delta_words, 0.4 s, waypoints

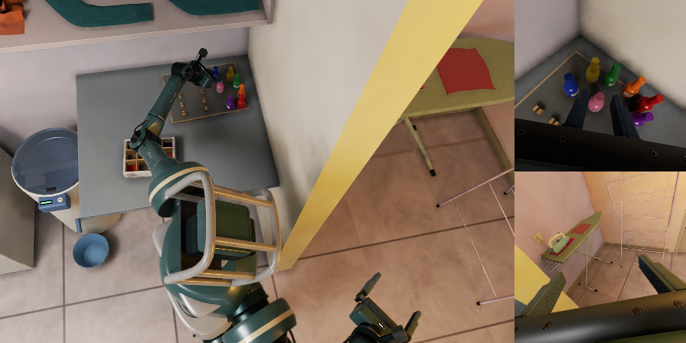R 387 949 123, 65 33 68, 71 5 -71, 110. L -84 1312 1027, 55 69 47, 65 0 -76, 32. Base. Camera 1433, 6 91 42, 100 -6 0

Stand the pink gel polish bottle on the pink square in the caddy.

R right 0 L right 14 down 41 away 10 cw 1 B500500500
